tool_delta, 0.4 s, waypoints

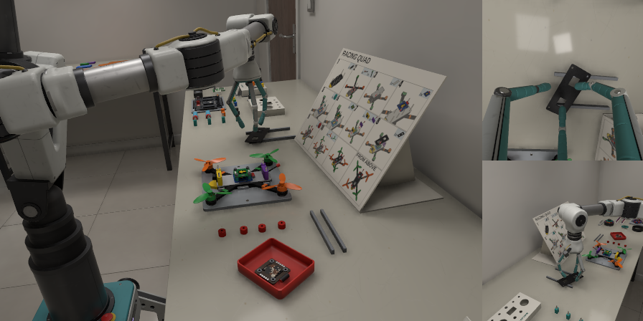R 8 384 1085, 5 100 -2, 95 -5 -31, 54, tips 0 -33 199, 29 17 199, -29 16 200. Base. Camera 428, -3 42 91, 100 8 0

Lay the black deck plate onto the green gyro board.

R498498523499500499499t500500500i500500500m500500500 B500500500
